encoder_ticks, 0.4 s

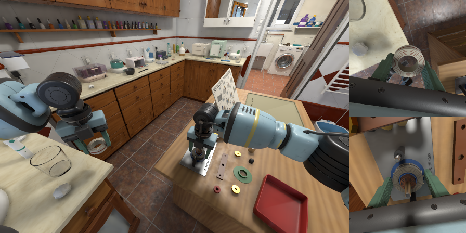R joints 114 16 -91 81 -95 86 -94, 551 -46 38, 0 0 -100, -35 -94 0, 65. L joints 113 66 -70 120 95 -103 -86, 430 317 161, 0 -1 -100, 63 -77 1, 56. Torso joints 372. Base. Head 9 37. Camera 212 13 488, 79 12 -60, 15 -99 0
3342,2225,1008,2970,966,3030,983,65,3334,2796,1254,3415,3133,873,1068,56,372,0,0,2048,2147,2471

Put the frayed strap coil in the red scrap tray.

3348,2227,1011,2974,970,3036,985,51,3334,2797,1254,3415,3133,873,1068,48,372,0,0,2048,2147,2471
